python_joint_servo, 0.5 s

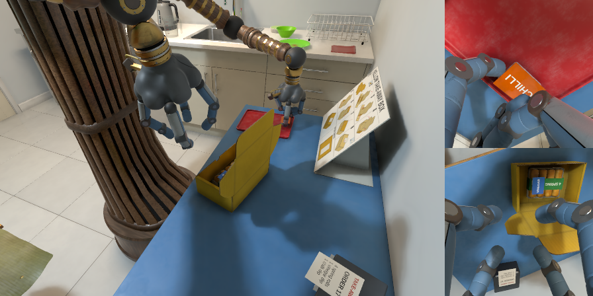R joints 77 104 -102 128 101 -59 15, 533 -324 1099, 7 25 -97, 86 47 18, 65, tips 0 -42 179, 42 0 179, 0 42 179, -42 0 179. L joints 53 54 -93 89 54 -87 44, 678 282 805, 0 0 -100, -99 -12 0, 0, tips 0 -34 115, 37 0 181, 0 7 140, -36 0 181. Torso joints 424. Base. Camera 802 -721 1408, -33 71 -62, 92 39 -3
right.servo_j([1.352, 1.810, -1.784, 2.228, 1.761, -1.026, 0.271])
right.gripper.move(0.065)
right.move_thumb(0.000, -0.042, 0.179)
right.move_index(0.042, 0.000, 0.179)
right.move_middle(0.000, 0.042, 0.179)
right.move_ring(-0.042, 0.000, 0.179)
left.servo_j([0.933, 0.936, -1.617, 1.551, 0.935, -1.520, 0.769])
left.gripper.move(0.000)
left.move_thumb(0.000, -0.034, 0.115)
left.move_index(0.037, 0.000, 0.181)
left.move_middle(0.000, 0.007, 0.140)
left.move_ring(-0.036, 0.000, 0.181)
torso.move(0.424)
base.move(0.000, 0.000, 0.000)

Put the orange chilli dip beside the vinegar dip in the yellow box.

right.move_thumb(0.000, -0.042, 0.178)
right.move_middle(0.001, 0.042, 0.179)
left.servo_j([0.935, 0.945, -1.605, 1.570, 0.944, -1.540, 0.776])
left.move_thumb(0.000, -0.034, 0.120)
left.move_index(0.032, -0.001, 0.181)
left.move_middle(0.000, 0.011, 0.134)
left.move_ring(-0.031, 0.000, 0.181)
